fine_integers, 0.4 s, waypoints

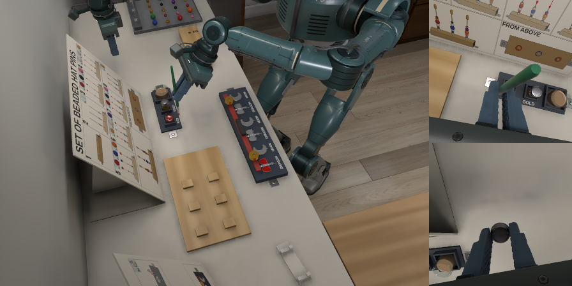R 564 -390 118, 1 0 -100, -41 -91 0, 24. L 583 -65 143, 51 -26 -82, -45 -89 0, 7. Base. Camera 1025 535 843, -43 -45 -78, -70 72 -3
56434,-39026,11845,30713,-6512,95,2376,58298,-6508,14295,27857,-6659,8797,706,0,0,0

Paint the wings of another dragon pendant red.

56409,-39032,11832,30720,-6514,89,1736,59150,-10663,11381,26917,-8675,8509,46,0,17,0
